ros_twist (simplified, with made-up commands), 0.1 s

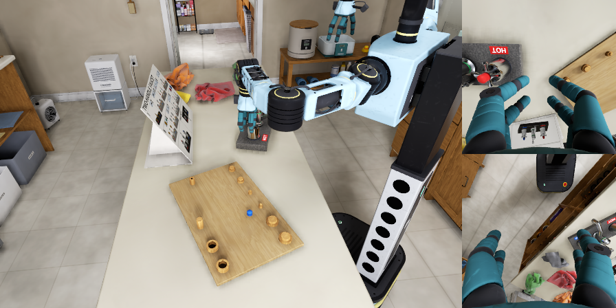R 362 -192 369, 0 0 -100, 0 100 0, 112, tips 19 -66 131, 19 66 131, -19 66 131, -19 -66 131. L 399 354 156, 1 -1 -100, -53 85 -1, 29, tips 19 22 131, 19 -22 131, -19 -22 131, -19 22 131. Base. Camera -259 1073 767, 58 -55 -61, -71 -70 -4

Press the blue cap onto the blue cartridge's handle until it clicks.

right_twist: {linear: {x: 0.000, y: 0.000, z: 0.000}, angular: {x: 0.00, y: 0.00, z: 0.00}}
right_gripper: {position: 0.112}
right_thumb: {thumb_x: 0.000, thumb_y: 0.000, thumb_z: 0.000}
right_index: {index_x: 0.000, index_y: 0.000, index_z: 0.000}
right_middle: {middle_x: 0.000, middle_y: 0.000, middle_z: 0.000}
right_ring: {ring_x: 0.000, ring_y: 0.000, ring_z: 0.000}
left_twist: {linear: {x: -0.150, y: 0.182, z: 0.004}, angular: {x: 0.02, y: 0.01, z: 0.04}}
left_gripper: {position: 0.028}
left_thumb: {thumb_x: 0.000, thumb_y: 0.000, thumb_z: 0.000}
left_index: {index_x: 0.000, index_y: 0.000, index_z: 0.000}
left_middle: {middle_x: 0.000, middle_y: 0.000, middle_z: 0.000}
left_ring: {ring_x: 0.000, ring_y: 0.000, ring_z: 0.000}
cmd_vel: {linear: {x: 0.000, y: 0.000}, angular: {z: 0.00}}
